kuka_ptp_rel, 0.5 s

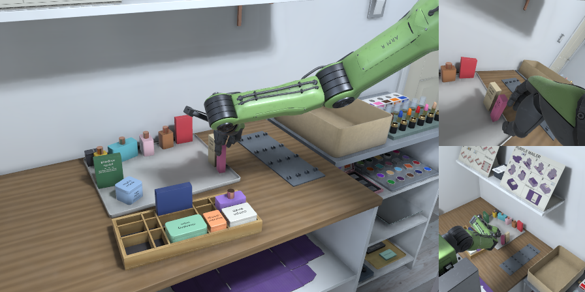R joints 10 42 69 -107 131, 331 -603 120, -1 -25 -97, -82 -55 15, 31, tips 15 25 124, 24 71 125, 6 70 125, -10 40 66. Torso joints 837. Base. Camera 842 240 662, -45 -75 -48, -87 50 2

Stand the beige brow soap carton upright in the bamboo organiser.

PTP_REL {A1 17.41, A2 2.69, A3 -31.32, A4 8.49, A5 10.70}
GRIP(32.2)
SET_thumb({thumb_x 0.1, thumb_y -2.0, thumb_z 0.0})
SET_index({index_x 0.0, index_y -0.2, index_z 0.4})
SET_middle({middle_x 0.1, middle_y -0.3, middle_z -0.2})
